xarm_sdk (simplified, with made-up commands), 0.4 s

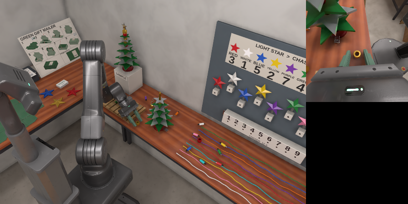R 443 36 18, -10 -70 -71, -99 15 0, 40. Base. Camera -365 -581 1112, 62 39 -68, 53 -85 0
arm.set_servo_cartesian([442.5, 35.7, 18.4, -179.8, -44.8, -98.6])
arm.set_gripper_position(309)
base.move(0.0, 0.0, 0.0)

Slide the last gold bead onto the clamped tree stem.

arm.set_servo_cartesian([442.9, 35.6, 22.6, -180.1, -44.9, -98.6])
arm.set_gripper_position(0)
base.move(0.1, 0.1, 0.0)
